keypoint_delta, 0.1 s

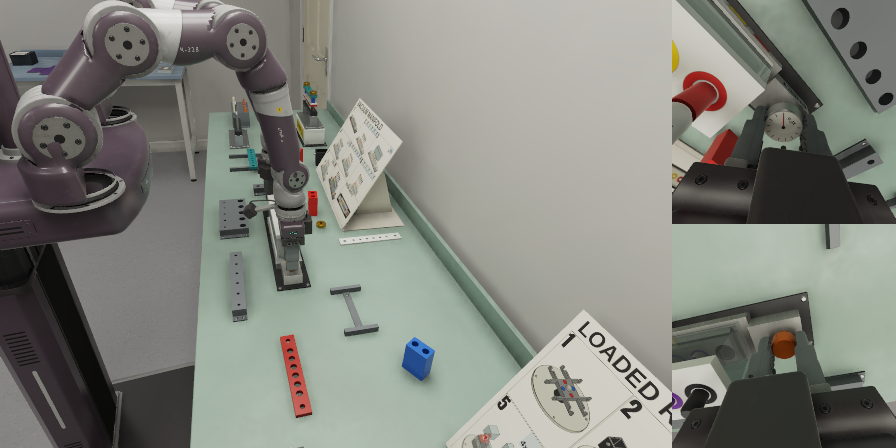R -81 579 762, -1 100 0, 21 0 -98, 26. L -153 578 1057, 0 100 0, -79 0 62, 40. Base. Camera 1436, 2 53 85, 100 -4 0

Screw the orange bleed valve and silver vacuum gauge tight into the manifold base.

R499500500514499476493500526 L501500501534500477464500518 B500500500
